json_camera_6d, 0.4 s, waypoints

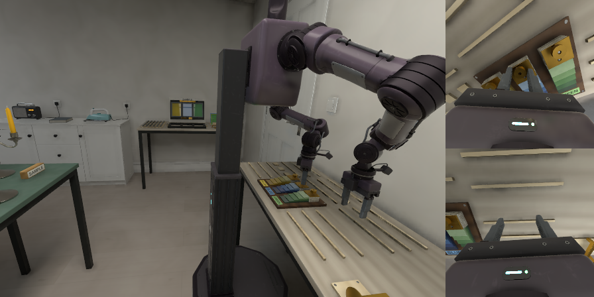R 462 210 712, -4 96 28, 21 29 -93, 69. L 400 159 994, -4 96 28, -46 23 -86, 32. Base. Camera 478, 4 -96 -28
{"right": {"position": [0.462, 0.210, 0.712], "rotation": [0.977, -0.019, 0.214, 0.210, 0.286, -0.935], "gripper": 0.069}, "left": {"position": [0.400, 0.159, 0.994], "rotation": [0.888, 0.167, -0.427, -0.457, 0.234, -0.858], "gripper": 0.032}, "base": [0.000, 0.000, 0.000]}

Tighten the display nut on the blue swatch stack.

{"right": {"position": [0.462, 0.210, 0.713], "rotation": [0.977, -0.020, 0.213, 0.210, 0.285, -0.935], "gripper": 0.069}, "left": {"position": [0.400, 0.158, 0.994], "rotation": [0.987, -0.001, 0.159, 0.152, 0.289, -0.945], "gripper": 0.013}, "base": [0.000, 0.000, 0.000]}
